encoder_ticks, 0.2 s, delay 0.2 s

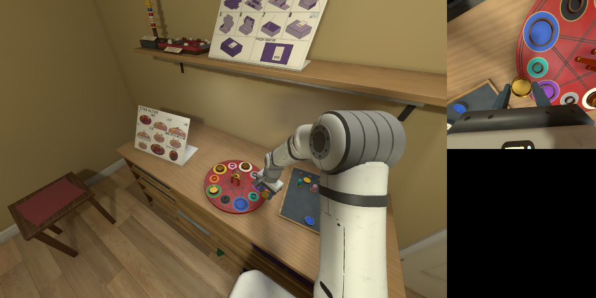R joints -33 34 112 0 34 52, 475 270 77, 1 0 -100, 32 95 1, 46. Torso joints 483. Base. Camera -6 197 743, 63 42 -65, 55 -83 0
1672,2432,3322,2045,2431,2639,46,483,0,0,2048

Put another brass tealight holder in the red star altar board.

1571,2429,3343,2053,2411,2555,36,483,0,0,2048
